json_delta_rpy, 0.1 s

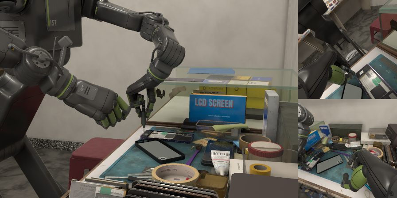R 370 -243 136, 0 65 -76, 100 0 0, 16, tips 17 25 107, 17 69 108, 6 44 74, -10 40 66, -21 39 59. L 367 3 87, 0 7 -100, 99 -16 -1, 2, tips 17 -34 124, 16 -56 126, 6 -45 62, -10 -44 56, -20 -38 54. Base. Camera 690 -953 349, -29 93 -21, 95 30 -1

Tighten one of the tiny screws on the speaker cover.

{"left": {"rotation": {"roll": -0.1, "pitch": 0.0, "yaw": -4.8}, "grip": 0.00}}
